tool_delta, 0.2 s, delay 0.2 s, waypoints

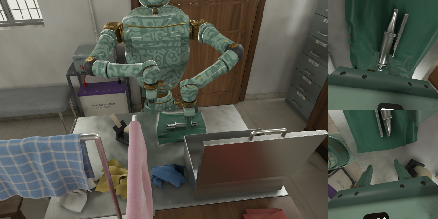R -77 658 910, 0 100 -1, 3 -1 -100, 60. L 96 736 875, 1 100 0, -2 0 100, 22. Base. Camera 769, -2 59 81, 100 3 0

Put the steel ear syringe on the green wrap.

R500500500500499500500 L500500510500500500490
